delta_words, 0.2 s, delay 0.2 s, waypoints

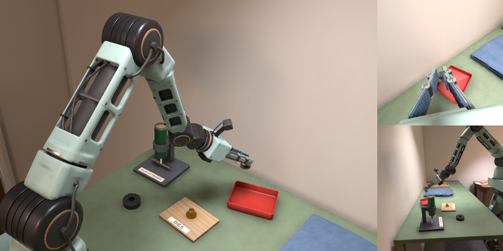R 201 699 958, 74 57 36, 44 0 -90, 16. Base. Camera 1668, 2 52 85, 100 -3 0

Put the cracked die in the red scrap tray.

R right 38 down 63 near 20 cw 3 close 16 B500500500
